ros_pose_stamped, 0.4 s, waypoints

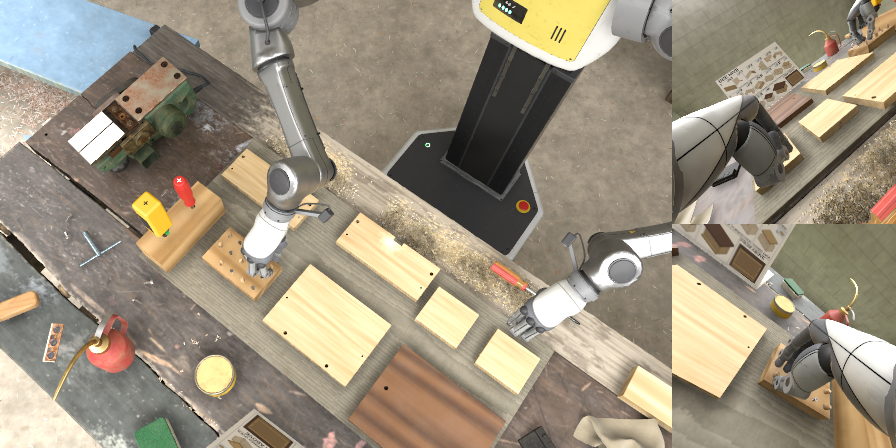R 734 -167 871, -1 0 -100, 100 -1 -1, 14, tips 16 36 134, 25 66 136, 7 65 135, -11 43 71. L 530 307 873, 29 -18 -94, -91 25 -33, 0, tips 23 -48 87, 19 -51 134, 7 -47 80, -10 -43 71. Base. Camera 999 182 2055, -33 -23 -92, -61 79 2
right_pose: {position: {x: 0.7340, y: -0.1671, z: 0.8706}, orientation: {x: -0.709, y: -0.705, z: 0.002, w: 0.002}}
right_gripper: {position: 0.0137}
right_thumb: {thumb_x: 0.0161, thumb_y: 0.0356, thumb_z: 0.1342}
right_index: {index_x: 0.0252, index_y: 0.0657, index_z: 0.1359}
right_middle: {middle_x: 0.0065, middle_y: 0.0654, middle_z: 0.1354}
right_ring: {ring_x: -0.0106, ring_y: 0.0433, ring_z: 0.0713}
left_pose: {position: {x: 0.5302, y: 0.3072, z: 0.8728}, orientation: {x: -0.591, y: 0.788, z: -0.161, w: 0.064}}
left_gripper: {position: 0.0000}
left_thumb: {thumb_x: 0.0225, thumb_y: -0.0479, thumb_z: 0.0868}
left_index: {index_x: 0.0188, index_y: -0.0508, index_z: 0.1342}
left_middle: {middle_x: 0.0066, middle_y: -0.0470, middle_z: 0.0803}
left_ring: {ring_x: -0.0105, ring_y: -0.0434, ring_z: 0.0712}
base: {forward: 0.0000, left: 0.0000, turn_left: 0.000}

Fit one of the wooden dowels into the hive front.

right_pose: {position: {x: 0.7334, y: -0.1678, z: 0.8589}, orientation: {x: -0.712, y: -0.702, z: 0.000, w: -0.003}}
right_gripper: {position: 0.0139}
right_thumb: {thumb_x: 0.0156, thumb_y: 0.0355, thumb_z: 0.1342}
right_middle: {middle_x: 0.0065, middle_y: 0.0656, middle_z: 0.1354}
right_ring: {ring_x: -0.0107, ring_y: 0.0433, ring_z: 0.0706}
left_pose: {position: {x: 0.5298, y: 0.3068, z: 0.8732}, orientation: {x: -0.591, y: 0.788, z: -0.161, w: 0.065}}
left_thumb: {thumb_x: 0.0228, thumb_y: -0.0480, thumb_z: 0.0869}
left_index: {index_x: 0.0186, index_y: -0.0517, index_z: 0.1348}
left_middle: {middle_x: 0.0066, middle_y: -0.0470, middle_z: 0.0802}
left_ring: {ring_x: -0.0105, ring_y: -0.0430, ring_z: 0.0712}
